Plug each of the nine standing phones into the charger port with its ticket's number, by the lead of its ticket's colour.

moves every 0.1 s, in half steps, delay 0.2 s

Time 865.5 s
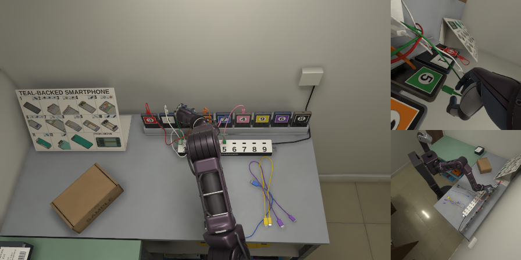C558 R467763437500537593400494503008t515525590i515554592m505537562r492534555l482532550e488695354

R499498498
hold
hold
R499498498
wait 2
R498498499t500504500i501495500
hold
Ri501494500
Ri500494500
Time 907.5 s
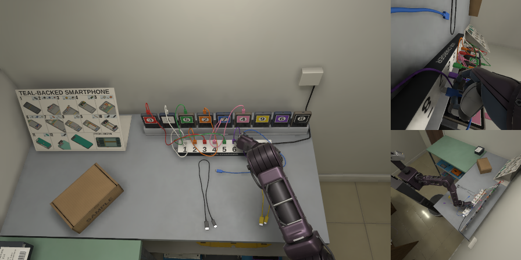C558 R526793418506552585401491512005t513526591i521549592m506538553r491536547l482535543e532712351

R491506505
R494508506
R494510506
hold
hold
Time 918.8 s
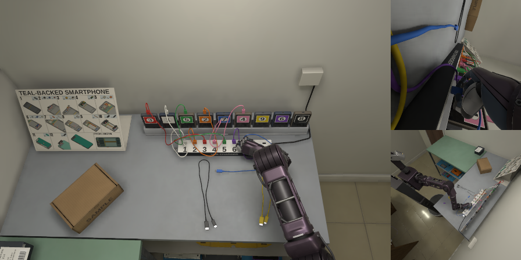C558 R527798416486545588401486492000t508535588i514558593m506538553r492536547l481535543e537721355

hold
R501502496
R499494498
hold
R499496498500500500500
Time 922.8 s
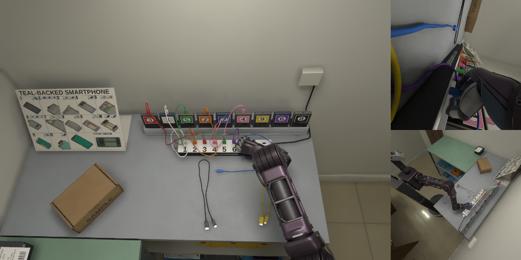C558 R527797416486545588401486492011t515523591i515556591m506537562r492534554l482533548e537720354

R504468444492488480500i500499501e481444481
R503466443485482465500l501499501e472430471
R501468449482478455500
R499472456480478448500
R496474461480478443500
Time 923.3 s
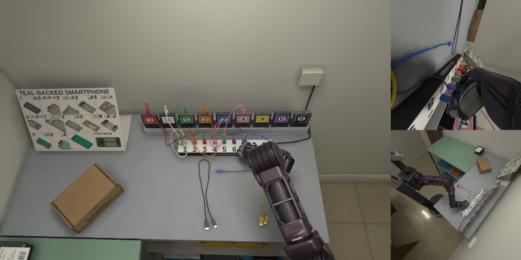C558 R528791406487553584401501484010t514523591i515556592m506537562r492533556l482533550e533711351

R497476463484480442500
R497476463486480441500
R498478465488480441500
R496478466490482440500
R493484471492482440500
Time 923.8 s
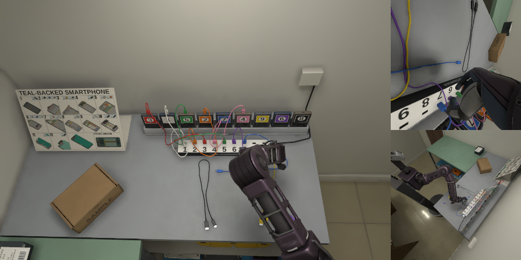C558 R528786396502567574416541465010t514523591i515555592m506537562r492533556l482532550e519699338

R491490478494484441500
R489494485497484442500
R486498490501482441500
R485502492503482441500
R486504494503480441500
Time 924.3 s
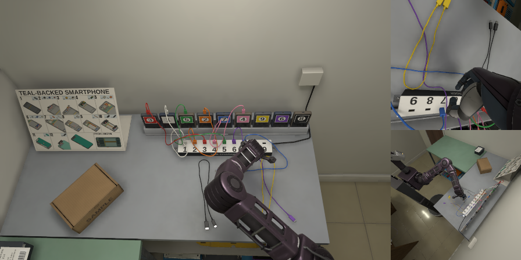C558 R526783391525564573452573452010t514523591i515555592m506537562r492533556l482532550e502700323

R486504494505480442500
R486504494505480442500
R486504496508478443500
R486504496508476443500
R488504495508474445500
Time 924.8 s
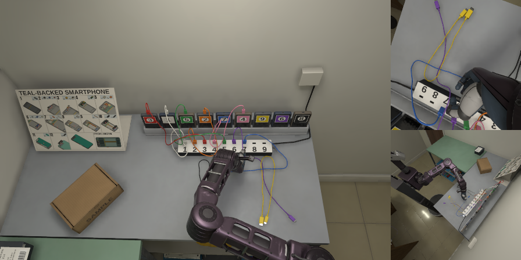C558 R523784390539544580501587451010t514523591i515555592m506537562r492533556l482532550e488719309

R488504493510474445500
R488504493511472446500
R486504496511470448500
R488504495509468449500
R488504495509466449500
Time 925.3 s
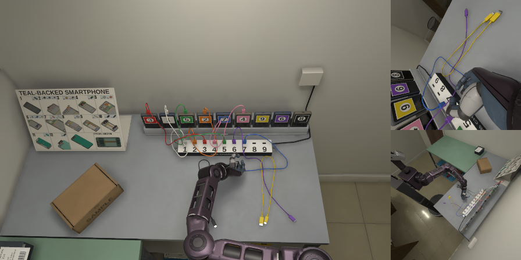C558 R519784390535520592551578464010t514523591i515555592m506537562r492533556l482532550e483743295

R488504495509464449500
R490504495508462450500
R490502495506462452500
R490502495504460453500
R488502495502458453500
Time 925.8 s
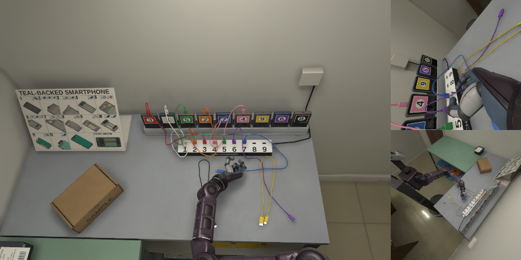C558 R515785389511503599586550490010t514523591i515555592m506537562r492533556l482532550e487763284

R488504495500458454500
R489502497497456457500
R489502497495456458500
R488502495493456458500
R488502495489456457500
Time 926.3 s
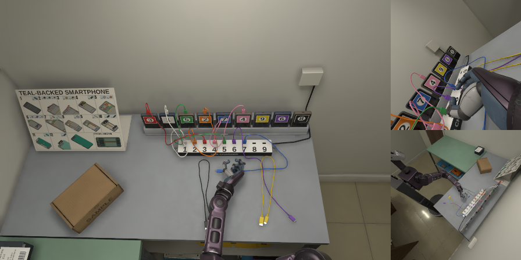C558 R511786389476505597596514523010t514523591i515555592m506537562r492533556l482532550e493774275

R488500495485456459500
R489500497483456459500
R486502496479458460500
R486502496478458461500
R486502496474460462500
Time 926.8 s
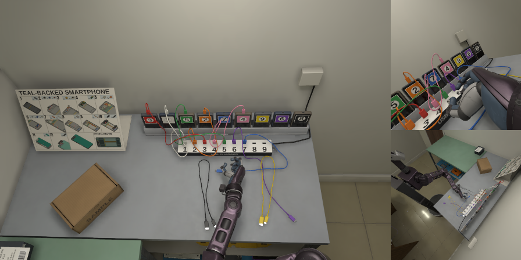C558 R507787388448529581581486557010t514523591i515555592m506537562r492533556l482532550e491769276

R486502496469462461500
R484502496467464460500
R484502496465466461500
R485508498462470459500e487430552
R487516498460474460500e491428551
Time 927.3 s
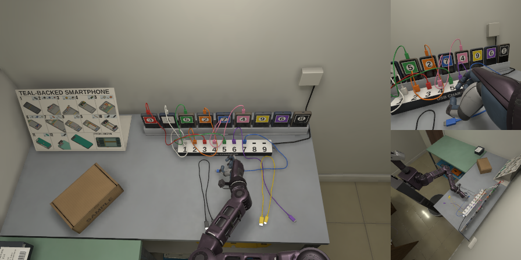C558 R502789386442564551552481583010t514523591i515555592m506537562r492533556l482532550e486757285

R489516497469480468500e495442539
R494508495482488482500e498468521
R499500498494496494500
R501498498
hold
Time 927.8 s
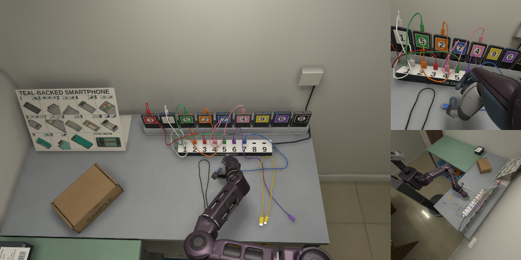C558 R500793385454586524534492594010t514523591i515555592m506537562r492533556l482532550e483743295

hold
hold
R502500499
hold
R502500499
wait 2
R498524499488496489500
R493546498478492477500
R493554498479492479500
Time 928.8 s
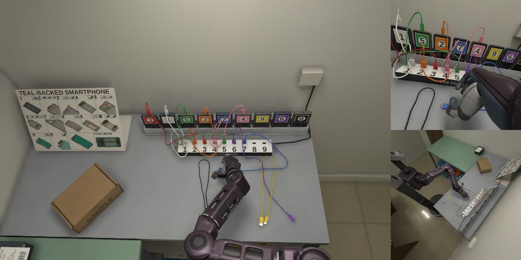C558 R500793385455586524534492594010t514523591i515555592m506537562r492533556l482532550e483743295

R495546497488494489500
R501528498
R501510498
hold
hold
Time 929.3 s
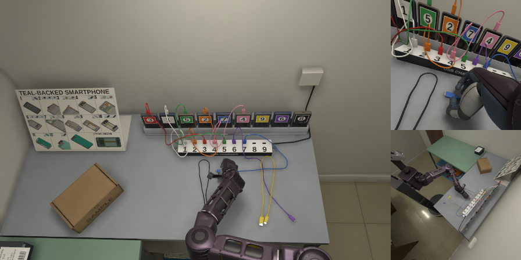C558 R499804385464593511529500596010t514523591i515555592m506537562r492533556l482532550e484744299

R500500500500496500500
R501502502500492500500
R501504504500486500500
R501506504500480500500
R504508505500478500500
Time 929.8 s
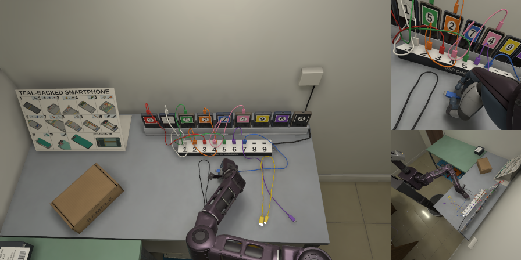C558 R499805385464593510527500596010t514523591i515555592m506537562r492533556l482532550e485745299

R504508505500480500500
R501514504500484500500
R501520502500488500500
R502524499
R502520499
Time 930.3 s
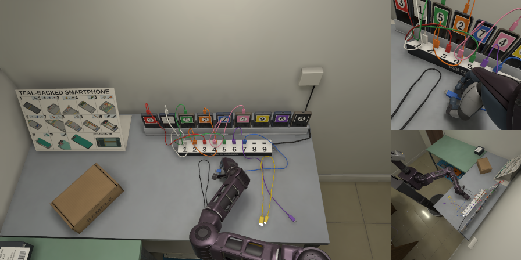C558 R499808386463593504510500599010t514523591i515555592m506537562r492533556l482532550e487751303

R501512498
hold
hold
Rt499504501i500496501
hold
Ri500496501
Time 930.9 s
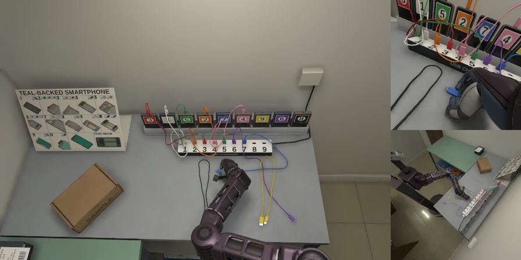C558 R500810386463593503508500600010t515524590i515555591m506537562r492533556l482532550e488754304

Rt499503500i500496500
Ri500495500
Rt499499500i500499500
Rt499501499i500498499m500500499r500500499
Rt500505497i501495497m500500497r500500497l500500498
Rt500508496i501492496
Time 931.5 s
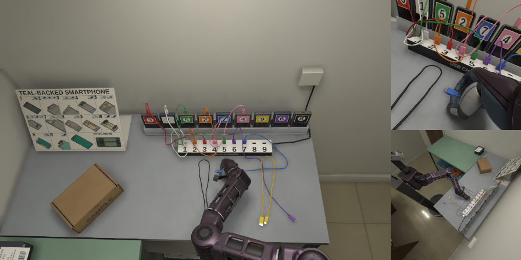C558 R500810386463593503509500600004t516527590i515549591m506537562r492533556l482532550e488754304

R499498498t500508497m500500497l501500498
R499492496t500509497m500500497r500500498l501501498
R499480498i501491497r500500498
R501470498t500506498i501494498m500500497r500500498l500500498
R501466498t500503499i501496498r500500498l500500498
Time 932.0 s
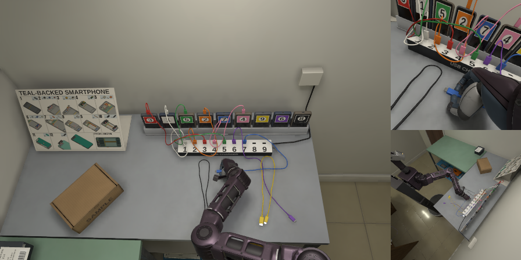C558 R500810386463593503508500600003t515527589i515549591m506537558r492533553l483533547e488754304

R501470498m500500498r500500498e495476504
Rm500500498r500501498l500501498
R501492498
hold
hold
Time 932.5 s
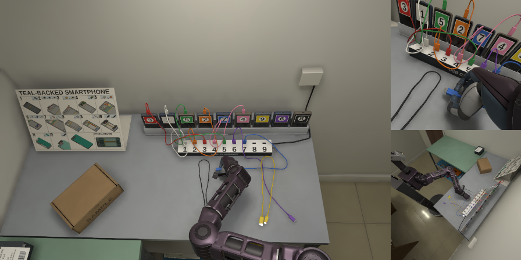C558 R499804386463593503509500600003t515527590i516549591m506537555r492534550l482533545e487749304

Rr499501499l500501499
R493496498
R479488494
R457476488
R432462483
R407450476
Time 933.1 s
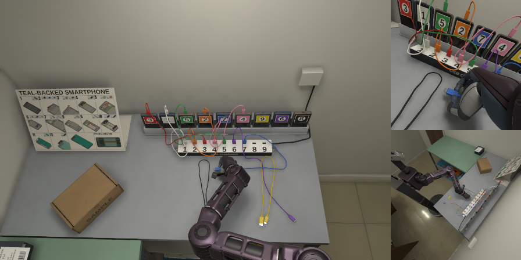C558 R498803386463593503508500600003t515527590i516549591m506537554r491535548l482535543e486748303

R389440473
R378434471
R376432471t501504499m500501499r500501499
R376432471t501505498i501495497e499430469
R379432472t501506498i501494497
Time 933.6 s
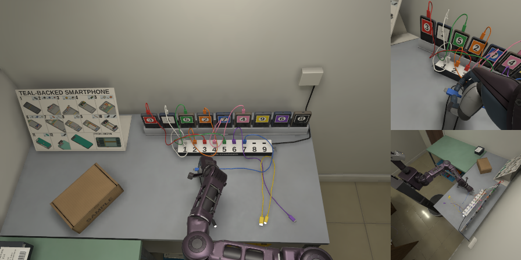C558 R475791381463593503509500600003t515527590i516549591m506537554r491535548l482535543e482735292

R412440487509496495500t501507497i501493496
R473452515525488486500t501508497i501492496
R536468541537482476500t501507497i501493496
R578478558544478472500t500504498i501496498
R598482562544476468500t500505498i501495498
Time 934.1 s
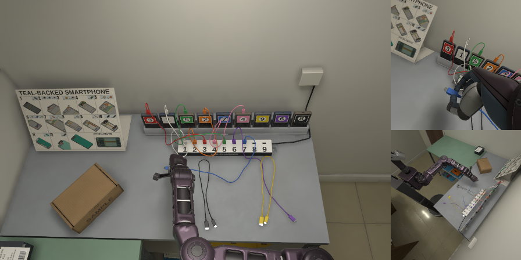C558 R452777377465594506507496600003t516527590i515549591m506538553r491536547l482535543e482725286

R602480559544476466500t500506497i501494497
R593474551544474466500t500507497i501493496
R587472544541472464500t501508497i502492496
R582470542541470462500t501509496i502491495
R574470536541470462500
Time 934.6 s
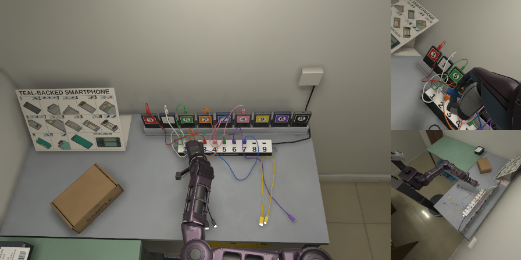C558 R473771393487592537480461590003t516527590i515549591m506538553r491536547l482535543e482741289

R568470529538470461500t501510496i501490495
R561472523536470462500
R556474518536470460500
R550478514534470460500e557572549
R547480509533468458500e561564548
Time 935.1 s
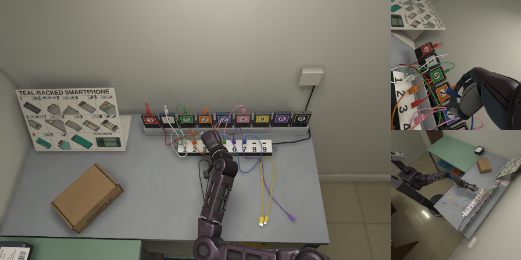C558 R489764401502579562448448567003t516527590i516548592m506538553r491536547l482535543e491765300

R543484504531468459500e564558545
R539490505531466457500t500507497i501493496e571556547
R533496511529466458500i501494497
R526502542525468459500t500505498i501495498
R514504588523470459500e578500591
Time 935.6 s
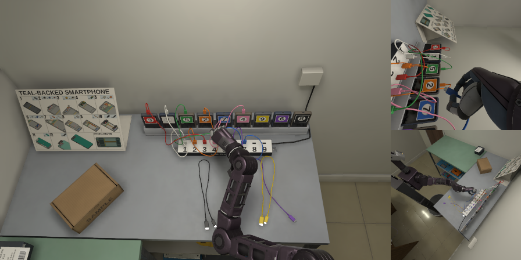C558 R502759405506554584414460532003t516527591i516548592m506538553r491536547l482535543e506781311

R507506619519474465500e573474601
R504508622515478473500t500506497i500494496e563460596
R503510597511486482500t500507497i501493496e547460571
R502508568505492490500t500508496e530466549
R501506537t500509496i502492495
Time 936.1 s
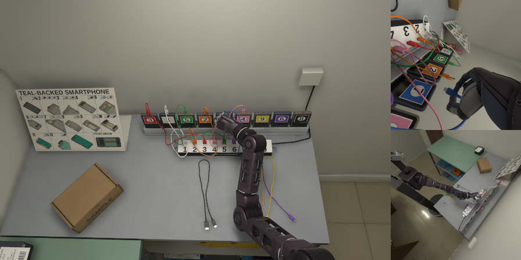C558 R505760426499537593401486504003t516527591i516548592m506538553r491536547l482535543e524781331

R500502515500500500500t500510495i501490494
Rt500507497i500493496
Rt500505498i500495497
R499500496
hold
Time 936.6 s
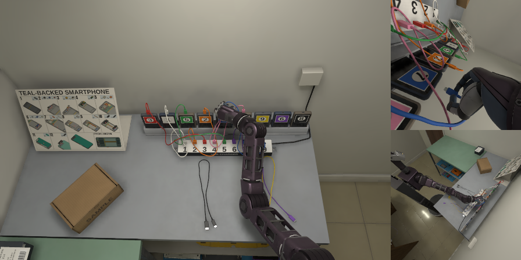C558 R506761436497535594400491500003t516527591i515548592m506538553r491536547l482535543e528776338

hold
hold
R499498496
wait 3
R499500498500500494500
R499500496501500489500
R499502496502500485500
R499506496501500483500
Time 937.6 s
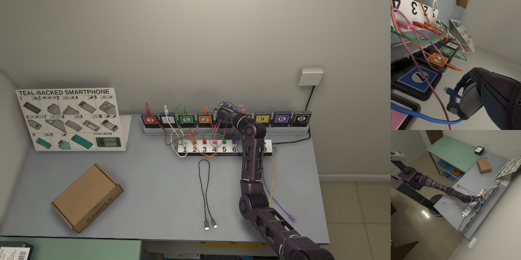C558 R505761436497535594400491500003t516527591i515548592m506538553r491536547l482535543e528776338

R499514496500500487500
R499520496
R499516496
hold
hold
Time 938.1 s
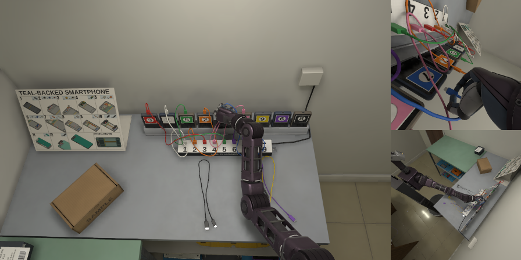C558 R505764435501535594400502500003t516527591i515548592m506538553r491536547l482535543e529777338

hold
R499500498
R500504500500498500500
R500506500
hold
R499504498
